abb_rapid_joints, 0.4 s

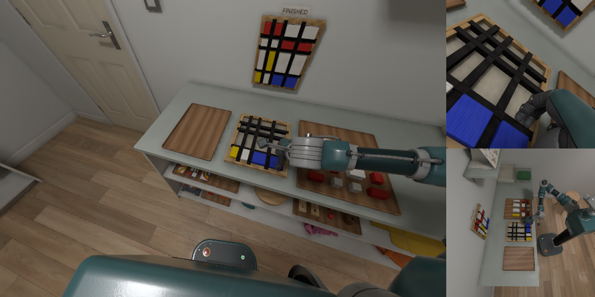R joints 101 60 -121 134 41 -72 98, 448 -169 59, -2 2 -100, 98 -19 -2, 57, tips 15 11 124, 24 83 125, 6 83 126, -10 41 64, -22 40 57. Torso joints 641. Base. Camera 125 5 552, 58 7 -81, 12 -99 0
MoveAbsJ [100.5,59.7,-120.6,133.9,40.5,-71.7,98.5], vmax, fine, tool0;
g_MoveTo 57.3;
Set_thumb [14.7,10.7,124.3];
Set_index [23.6,82.9,125.2];
Set_middle [6.1,83.2,125.5];
Set_ring [-9.8,40.5,64.0];
Set_little [-22.0,40.1,56.7];
Set_torso [641.0];
Set_base [0.0,0.0,0.0];

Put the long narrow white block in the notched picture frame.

MoveAbsJ [102.2,65.0,-120.7,133.1,42.0,-68.9,92.5], vmax, fine, tool0;
g_MoveTo 85.9;
Set_thumb [14.6,-5.5,124.4];
Set_index [23.7,97.0,125.8];
Set_middle [6.1,98.8,125.6];
Set_ring [-9.8,40.6,65.7];
Set_little [-21.9,40.0,58.1];
